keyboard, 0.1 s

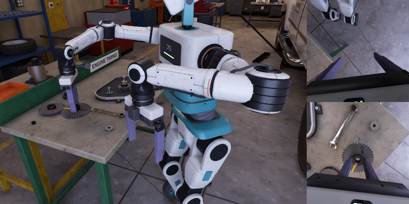R -370 507 901, -1 100 0, 8 0 -100, 42. L -34 469 566, 0 100 0, 64 0 -77, 128. Base. Camera 605, -1 47 88, 100 1 0

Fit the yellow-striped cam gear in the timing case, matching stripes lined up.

R> d6 w20 e8 x10
